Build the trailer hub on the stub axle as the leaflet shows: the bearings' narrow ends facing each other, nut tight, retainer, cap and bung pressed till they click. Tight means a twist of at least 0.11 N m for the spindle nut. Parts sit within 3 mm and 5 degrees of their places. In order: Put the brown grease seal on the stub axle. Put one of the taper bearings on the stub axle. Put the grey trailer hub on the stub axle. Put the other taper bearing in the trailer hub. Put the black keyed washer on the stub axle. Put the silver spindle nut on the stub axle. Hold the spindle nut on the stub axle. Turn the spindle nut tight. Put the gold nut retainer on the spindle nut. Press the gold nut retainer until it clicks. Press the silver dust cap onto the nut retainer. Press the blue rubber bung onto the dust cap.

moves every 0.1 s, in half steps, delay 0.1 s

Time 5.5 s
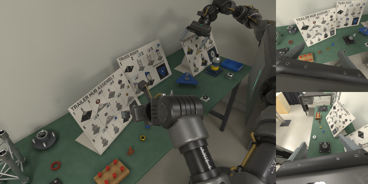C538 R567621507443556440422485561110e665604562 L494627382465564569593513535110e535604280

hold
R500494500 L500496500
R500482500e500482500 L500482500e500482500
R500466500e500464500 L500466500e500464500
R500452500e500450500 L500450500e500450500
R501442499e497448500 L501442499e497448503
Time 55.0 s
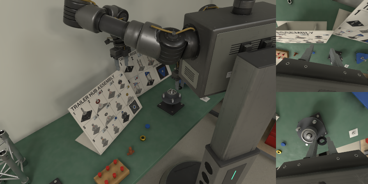C538 R554686492501600500584499554031e594591530 L468646492500600500568500573054e438555446

R447498486500522500500e465502472 L388506475499458501500
R470510494500512500500 L391514475500458503500
R490512499 L392524474500458503500
R499508501 L396532472500458503500
R500502500 L399538472500458500500
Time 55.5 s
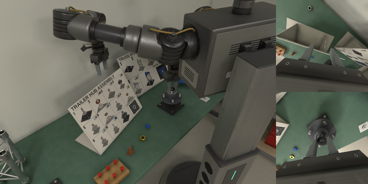C538 R544687490500600501591499541031e586591524 L440650486500600500538500593054e432560430

L400548471500458500500
L405558472501458501500
L412568474500458503488
L417576476500458503500
L425584478500458503500
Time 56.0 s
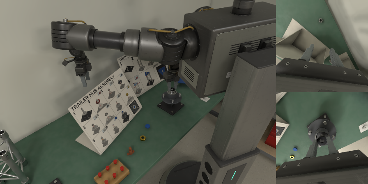C538 R544687490500600501591500541031e586592524 L417663479500600500502500600046e430568425

L432594479501458501500e500558517
L440602481501458501500e503564525
L446610484500460500500
L456612488501462501500
L467612494501464501500
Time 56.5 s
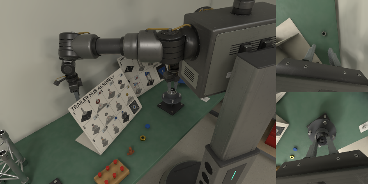C538 R544687490500600501591500541031e586592524 L400688474500600500467501595042e431582431

L479608496501468501500
L489588497500476500500
L494562500501484501500
L500534503501492501500
L501514501
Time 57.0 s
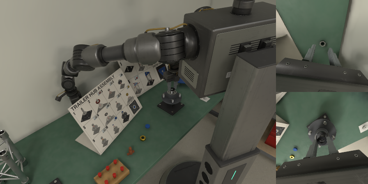C538 R544687490500600501591500541031e586592524 L396708472500600500448500585042e437601441

R501500499
L501500501
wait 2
R501510501
R503518503
R503524503
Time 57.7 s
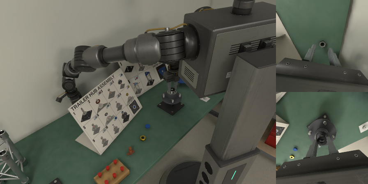C538 R544687490500600501591500542031e586592524 L396710473500600500447500585042e437603441

R501522501
R501516501 L500500500
hold
hold
hold
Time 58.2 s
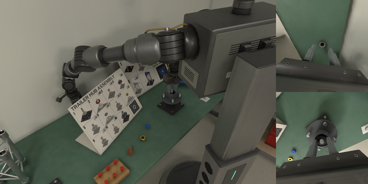C538 R544692490500600500591500541031e587595523 L396710473500600500447500585042e437603441

hold
R501500499500502500514 L501516501
L501534501
R501500499500500500500 L501542501
R500498500 L499538501499498501500
R500488500 L499532501
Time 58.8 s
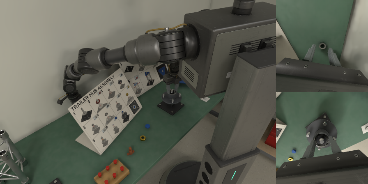C538 R544692490500600500591500541045e587595523 L396715473500600500447500585042e440608444

R500476500 L499524501500500500473
R501472501 L500514500
R501476501 L500508500
R500486500
hold
